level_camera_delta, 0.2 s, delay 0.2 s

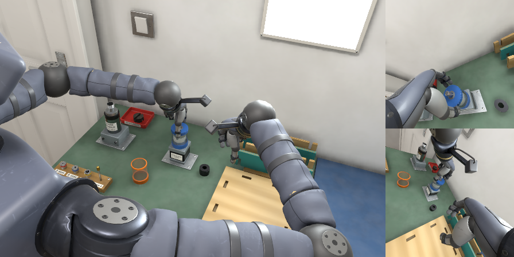R 112 650 689, 0 100 0, -25 0 97, 50, tips 15 14 124, 24 79 125, 6 79 125, -10 41 66, -21 39 60. L -31 702 856, 1 100 0, -10 0 -99, 58, tips 15 -10 125, 24 -83 125, 6 -84 125, -10 -40 66, -21 -39 60. Base. Camera 849, 1 64 77, 100 -2 0

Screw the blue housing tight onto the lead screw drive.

R500500500500500500501t500500500i500500500m500500500r500500500l500500500 L499500499500407501492t500495500i500505500m500505500r500499500l500500499 B500500500
